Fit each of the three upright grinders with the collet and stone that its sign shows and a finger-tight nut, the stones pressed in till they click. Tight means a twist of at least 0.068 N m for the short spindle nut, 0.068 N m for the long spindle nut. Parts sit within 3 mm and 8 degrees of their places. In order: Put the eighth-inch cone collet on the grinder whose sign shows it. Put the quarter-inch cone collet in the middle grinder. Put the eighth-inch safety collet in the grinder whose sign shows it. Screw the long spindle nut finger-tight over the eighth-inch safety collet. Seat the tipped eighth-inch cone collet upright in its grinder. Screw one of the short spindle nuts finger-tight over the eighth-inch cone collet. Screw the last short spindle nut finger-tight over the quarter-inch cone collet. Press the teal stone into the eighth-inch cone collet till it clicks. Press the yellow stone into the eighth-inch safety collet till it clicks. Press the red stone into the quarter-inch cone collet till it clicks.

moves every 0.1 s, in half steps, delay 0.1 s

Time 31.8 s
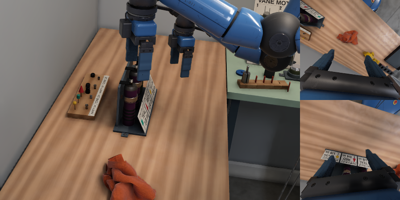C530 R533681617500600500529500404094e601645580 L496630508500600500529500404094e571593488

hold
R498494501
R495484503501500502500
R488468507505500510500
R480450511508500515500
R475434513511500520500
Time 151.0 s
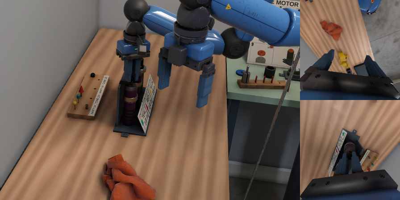C530 R493680591500600500404500474015e571642592 L521627474500600500575500434094e595590497

R502500499500608500500
R502500499500608500500
R502500499500610500500
R501500498500610500500
R501500498499608502500
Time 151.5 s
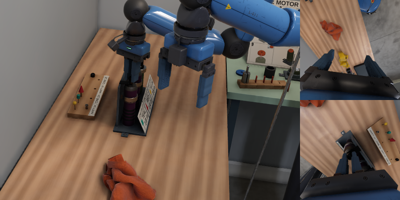C530 R493680591500600500429500570015e570642592 L521627474500600500575500434094e595590497

R500500500499602502510
R500500500500576500508
R500500500500538500500
R500500500500476500500
R500500500500422500500
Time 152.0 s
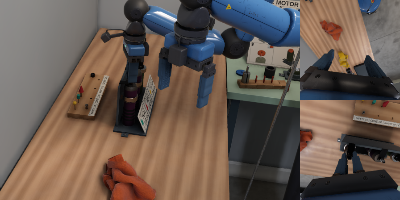C530 R493680591500600500467500595023e571642592 L521627474500600500575500434094e595590497

R500498500500398500500
R500498500500392500500
R500500500500392500500
R500500500500392500500
R502500501500390500500
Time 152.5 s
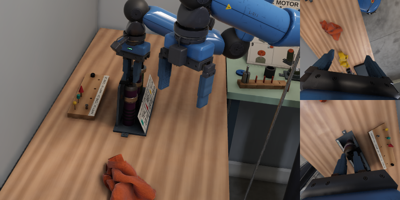C530 R493680591500600500403500523023e571642592 L521627474500600500575500434094e595590497

R502498501500390500500
R500498500500392500500
R500500500500392500500
R500500500501390498500
R502500501501390498500
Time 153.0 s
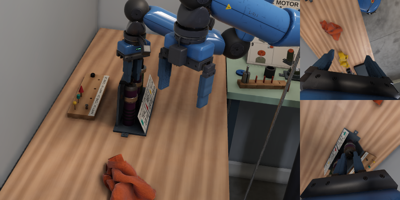C530 R493680591500600500432500427023e571642592 L521627474500600500575500434094e595590497

R500500500500392500500
R500500500500392500500
R500498500500390500500
R500498500500390500500
R500500500500392500500
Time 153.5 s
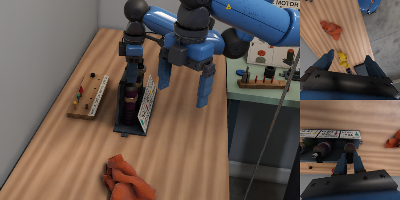C530 R493680591500600500529500404023e571642592 L521627474500600500575500434094e595590497

R502500501500392500500
R502498501500390500500
R500498500500390500500
R500500500500392500500
R500500500500392500500
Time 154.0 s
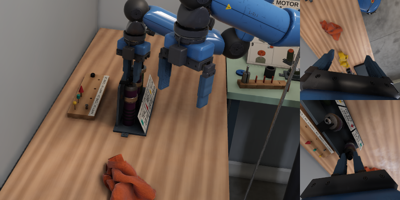C530 R493680590500600500597500477023e571642592 L521627474500600500575500434094e595590497

R500500500500390500500
R500500500502390501500
R502500501502390501500
R502498501500392500500
R500498500500392500500
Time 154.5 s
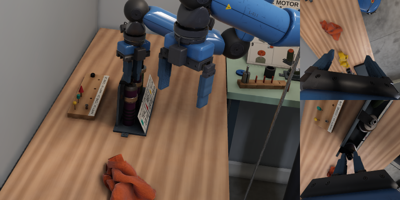C530 R494680591500600500569500572023e571642592 L521627474500600500575500434094e595590497

R500498500500396500486
R500500500500424500500
R500500500500456500500
R500500500500480500500
R500500500500494500500
